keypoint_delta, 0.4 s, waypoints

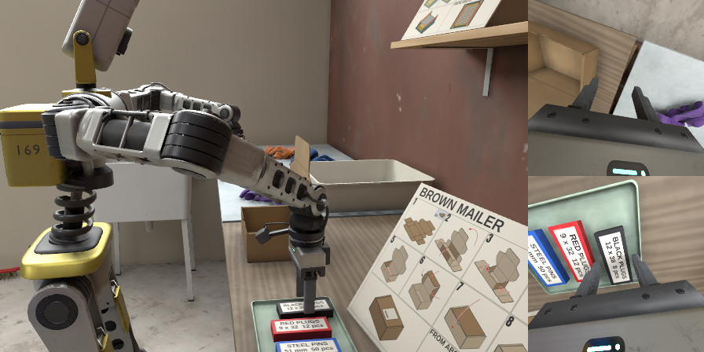R 81 445 792, 0 100 0, -15 0 99, 55. L -75 334 1366, 18 96 -22, -17 25 95, 60. Base. Camera 484, 0 23 97, 100 0 0

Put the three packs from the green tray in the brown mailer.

R500521500500500500500500500 L500500500500500500500500500
